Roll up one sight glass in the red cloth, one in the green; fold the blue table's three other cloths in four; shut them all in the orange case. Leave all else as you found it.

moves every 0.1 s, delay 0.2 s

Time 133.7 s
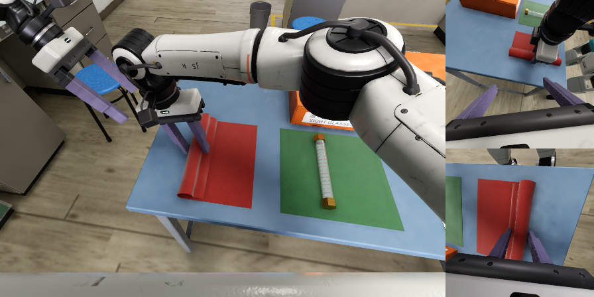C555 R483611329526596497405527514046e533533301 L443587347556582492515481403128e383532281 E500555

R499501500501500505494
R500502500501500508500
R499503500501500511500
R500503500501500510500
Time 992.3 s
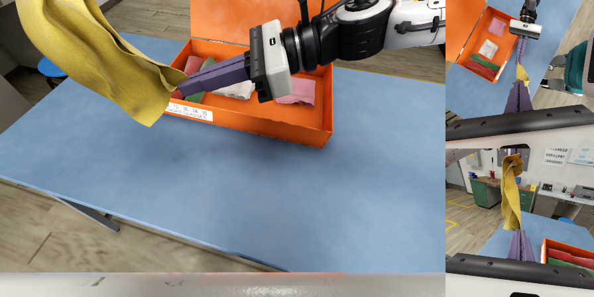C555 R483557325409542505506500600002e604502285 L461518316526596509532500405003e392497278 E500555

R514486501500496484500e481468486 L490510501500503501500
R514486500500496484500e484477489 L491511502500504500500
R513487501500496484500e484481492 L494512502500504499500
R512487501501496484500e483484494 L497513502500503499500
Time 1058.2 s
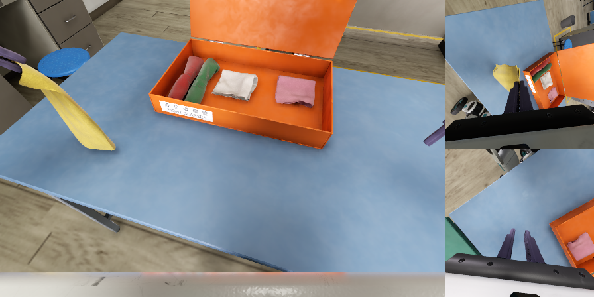C555 R589568299500600500445500584026e635517243 L415550331532583546547444568003e364536245 E500555

L511479515500500501500e511505538
L515477518500501501500e514501542
L517479517500503500500
L522483515500506500500
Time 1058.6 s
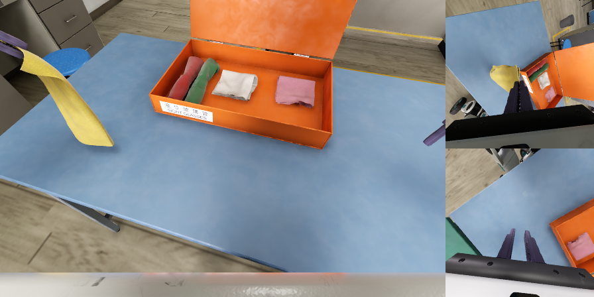C555 R589568299500600500445500584026e635517243 L419543336532583546548444568003e368537257 E500555

L528488514500509500500
L532493513501511500500
L533494512501512500500
L534494511500513500500e516492522
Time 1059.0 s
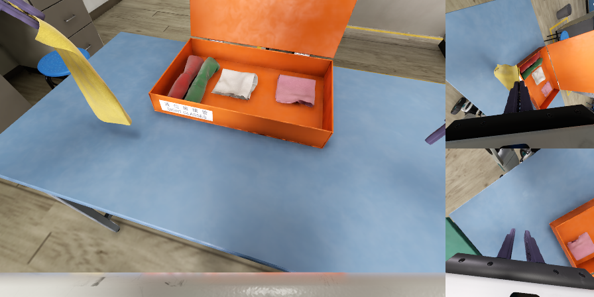C555 R589567299500600500445500584026e635517243 L429537342536583542554445563003e374535269 E500555

L534494511500513500500e516488521
L534494511501513500500
L533495511501513500500
L533495512500513500500
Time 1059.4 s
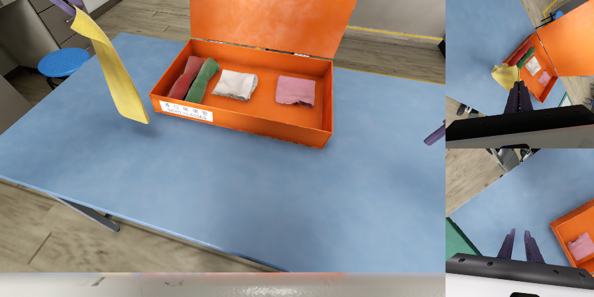C555 R589568299500600500445500584026e635517243 L443535346544583534566445551003e382532279 E500555

L533494512500513499500
L534495511500513499500
L533496511501513500500
L533498511501513500500
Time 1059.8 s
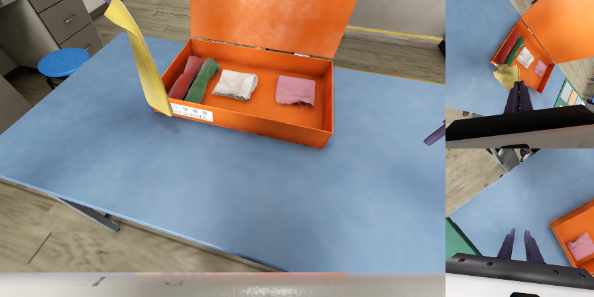C555 R589568299500600500445500584026e635517243 L460532352551583523575444535003e395528292 E500555

L533500511501513500500
L533502511500513500500
L533503511500513500500
L533502511501513499500
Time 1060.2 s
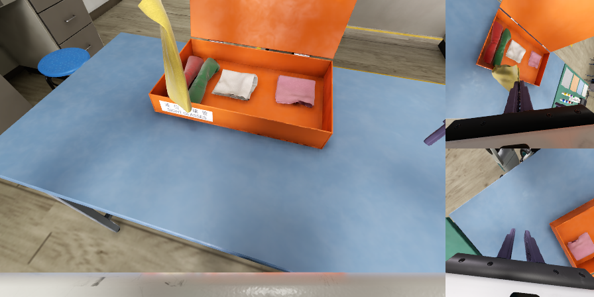C555 R589567299500600500445500584026e635517243 L473532356554583514581445521003e405525297 E500555

L533503511501512500500
L532503511501512500500
L529502510501511500500
L521501508500508500500
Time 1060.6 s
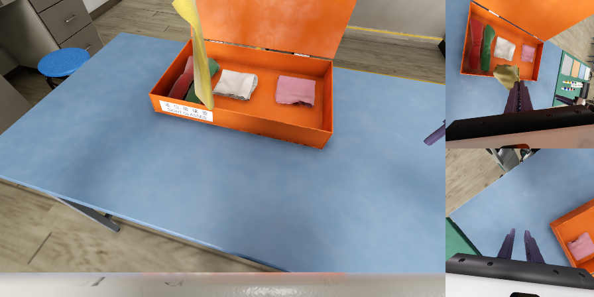C555 R589567299500600500445500584026e635517243 L489533361556583501583444503003e425518303 E500555

L513501505500505500500
hold
L501500501
hold
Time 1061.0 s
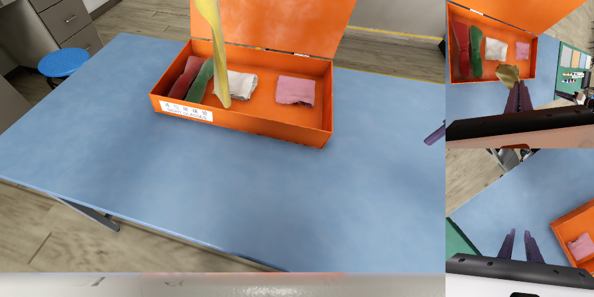C555 R589568299500600500445500584026e635517243 L495534364555583496583444496003e436513303 E500555

hold
L500500500
hold
B500500498
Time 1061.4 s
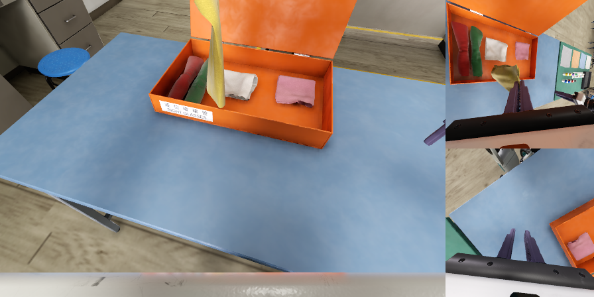C555 R589568299500600500445500584026e635517243 L495534364555583497583444496003e436513303 E500555

B500500487
B500500472
R501500499 L502500500 B500500465
L502500500501501500500 B500500471
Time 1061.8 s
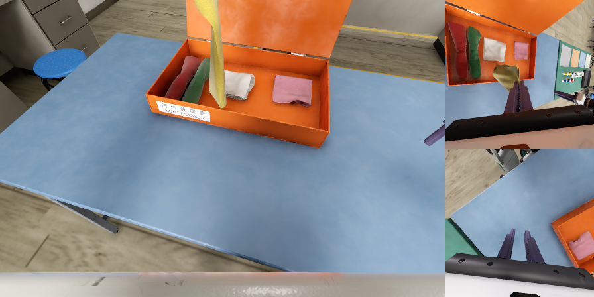C555 R589567299500600500445501584026e635517244 L495534364556583497583444496003e435513303 E500555

B500500486
R498500501 L497500500
R499500501 L498500500
hold
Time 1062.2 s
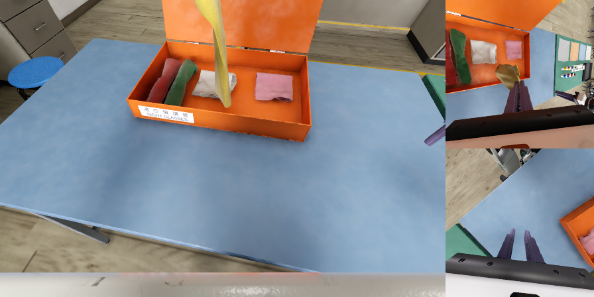C555 R589568299500600500445500584026e635517242 L496534364555583497583445495003e436513303 E500555

hold
R500500500
hold
hold
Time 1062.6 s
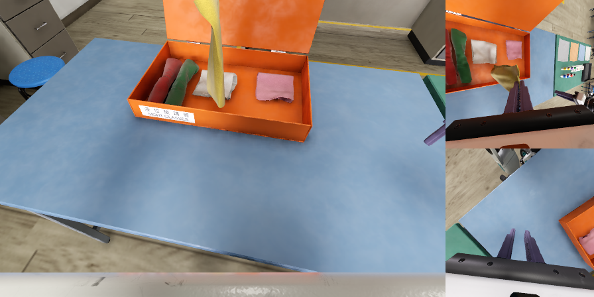C555 R589568299500600500445500584026e635517243 L495534364556583497583444495003e436514303 E500555

hold
hold
hold
hold
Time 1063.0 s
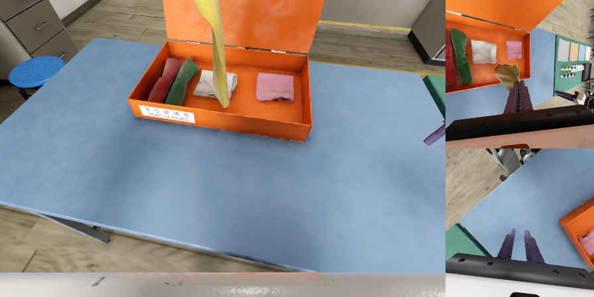C555 R589568299500600500445500584026e635517243 L495534364556583497583444495003e436514303 E500555

hold
hold
hold
hold
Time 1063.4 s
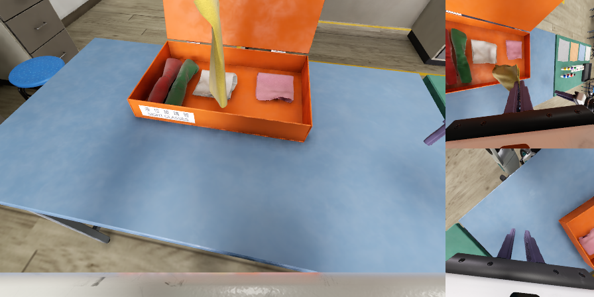C555 R589568299500600500445500584026e635517243 L495534364556583497583444495003e436514303 E500555

hold
hold
hold
hold
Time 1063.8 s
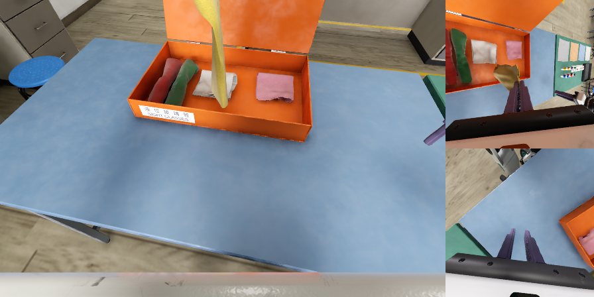C555 R589568299500600500445500584026e635517243 L495534364556583497583444495003e436514303 E500555

hold
hold
hold
hold
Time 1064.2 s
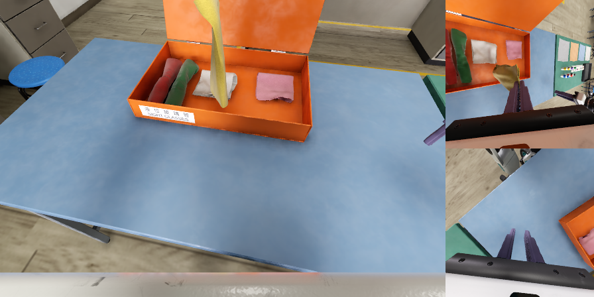C555 R589568299500600500445500584026e635517243 L495534364556583497583444495003e436514303 E500555

hold
hold
hold
hold
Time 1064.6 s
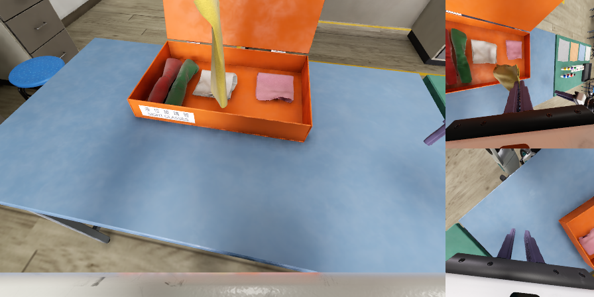C555 R589568299500600500445500584026e635517243 L495534364556583497583444495003e436514303 E500555

hold
hold
hold
hold
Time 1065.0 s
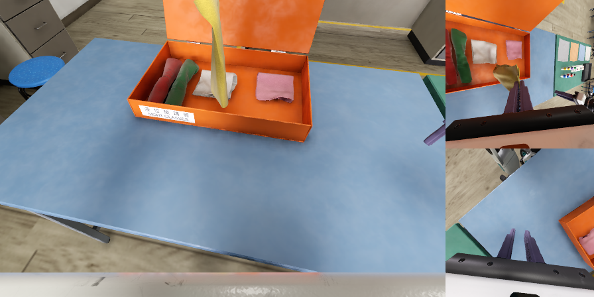C555 R589568299500600500445500584026e635517243 L495534364556583497583444495003e436514303 E500555

hold
hold
hold
hold
